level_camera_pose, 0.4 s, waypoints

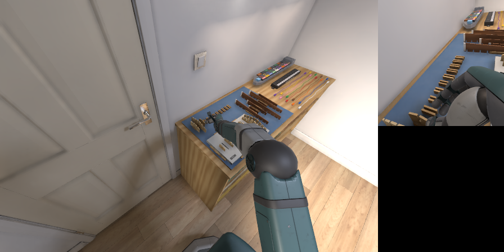R 117 659 623, -58 67 45, 69 12 71, 14, tips 15 32 124, 21 62 125, 4 61 126. Base. Head 52 49. Camera 1562, 0 75 66, 100 0 0
R529665406442567545569512571014t500500500i500500500m500500500 B500500500 E500500

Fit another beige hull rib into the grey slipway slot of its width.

R525673412441567545568512572014
